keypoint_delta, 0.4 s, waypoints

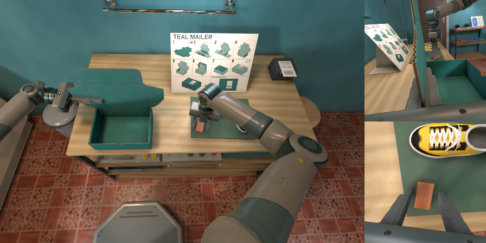R 126 806 389, 0 100 0, 97 0 -24, 56. L -330 678 444, 99 14 2, 3 -5 -100, 2. Base. Camera 830, 4 89 45, 100 -4 0

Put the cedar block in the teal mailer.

R500501499538499492462499510 L500500500500500504500499495 B500500500
